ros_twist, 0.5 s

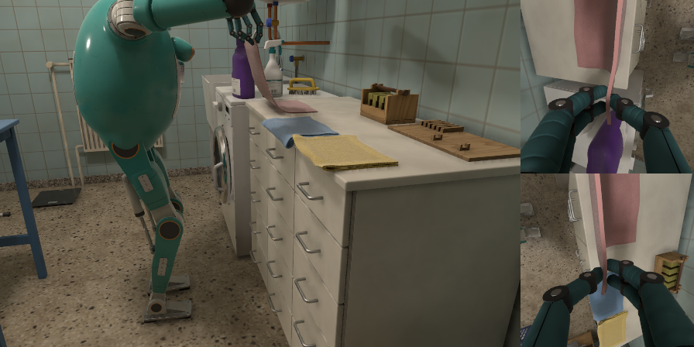R 405 -117 1126, 37 0 -93, 93 -2 37, 0, tips 0 -11 146, 12 5 147, -12 7 148. L 410 113 1127, 35 0 -94, -94 1 -35, 0, tips 0 8 146, 12 -7 148, -12 -7 147. Base. Camera 124 -1520 1133, 20 92 -34, 98 -21 -1

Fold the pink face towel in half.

right_twist: {linear: {x: 0.002, y: 0.000, z: 0.000}, angular: {x: 0.00, y: 0.00, z: 0.00}}
right_gripper: {position: 0.000}
right_thumb: {thumb_x: 0.000, thumb_y: 0.000, thumb_z: 0.000}
right_index: {index_x: 0.000, index_y: 0.000, index_z: 0.000}
right_middle: {middle_x: 0.000, middle_y: 0.000, middle_z: 0.000}
left_twist: {linear: {x: 0.003, y: 0.001, z: 0.000}, angular: {x: 0.00, y: 0.00, z: 0.00}}
left_gripper: {position: 0.000}
left_thumb: {thumb_x: 0.000, thumb_y: 0.000, thumb_z: 0.000}
left_index: {index_x: 0.000, index_y: 0.000, index_z: 0.000}
left_middle: {middle_x: 0.000, middle_y: 0.000, middle_z: 0.000}
cmd_vel: {linear: {x: 0.000, y: 0.000}, angular: {z: 0.000}}
